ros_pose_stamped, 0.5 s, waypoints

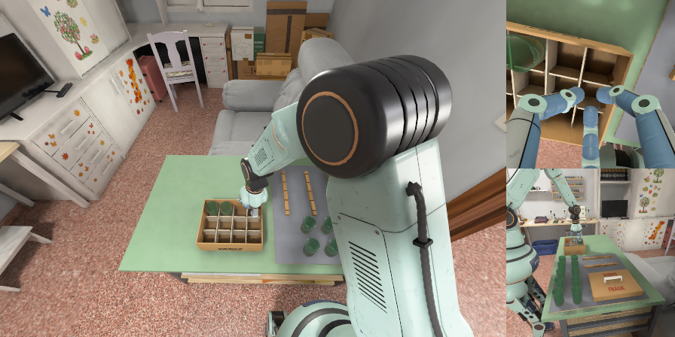R 386 237 919, 3 6 -100, -28 -96 -7, 17, tips 0 -17 146, 14 8 147, -14 8 147. Base. Camera 45 214 1567, 64 4 -77, 6 -100 0
pose: {position: {x: 0.3860, y: 0.2372, z: 0.9190}, orientation: {x: -0.990, y: 0.140, z: -0.009, w: 0.034}}
gripper: {position: 0.0172}
thumb: {thumb_x: 0.0000, thumb_y: -0.0169, thumb_z: 0.1464}
index: {index_x: 0.0142, index_y: 0.0084, index_z: 0.1465}
middle: {middle_x: -0.0141, middle_y: 0.0083, middle_z: 0.1468}
base: {forward: 0.0000, left: 0.0000, turn_left: 0.000}

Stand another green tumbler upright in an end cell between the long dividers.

pose: {position: {x: 0.3603, y: 0.0417, z: 0.9181}, orientation: {x: -0.994, y: 0.112, z: -0.001, w: 0.007}}
gripper: {position: 0.0178}
thumb: {thumb_x: 0.0000, thumb_y: -0.0171, thumb_z: 0.1464}
index: {index_x: 0.0141, index_y: 0.0082, index_z: 0.1465}
middle: {middle_x: -0.0138, middle_y: 0.0081, middle_z: 0.1468}
base: {forward: -0.0001, left: -0.0002, turn_left: 0.000}
